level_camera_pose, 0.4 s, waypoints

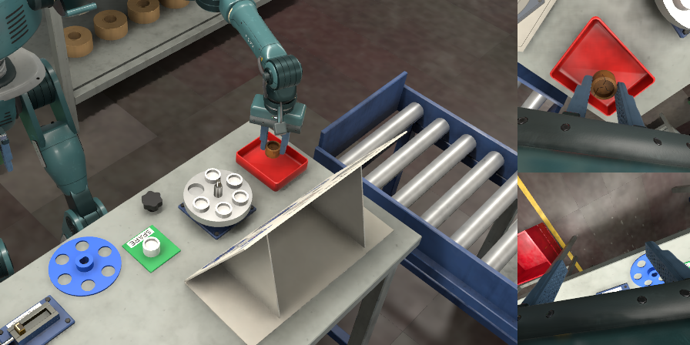R -451 980 865, 0 100 0, 83 0 56, 110. L 113 1085 1090, 0 100 0, -97 -1 24, 33. Base. Camera 1151, 5 73 68, 100 -7 0
R387745466500600500583500556110 L528771522500600500403499524033 B500500500

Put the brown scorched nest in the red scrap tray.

L528779523499600501403499524021
